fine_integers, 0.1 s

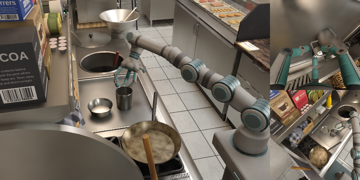R 538 -548 958, 46 45 -77, 23 78 59, 46, tips 0 -33 179, 28 16 179, -29 16 179. Camera 755 765 1840, -18 -81 -57, -98 22 0
53823,-54801,95769,5143,25817,7858,4560,0,-3272,17879,2775,1620,17857,-2855,1647,17886

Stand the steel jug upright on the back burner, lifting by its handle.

53417,-54729,94075,4812,25677,7680,4558,0,-3284,17918,2809,1633,17870,-2840,1594,17891
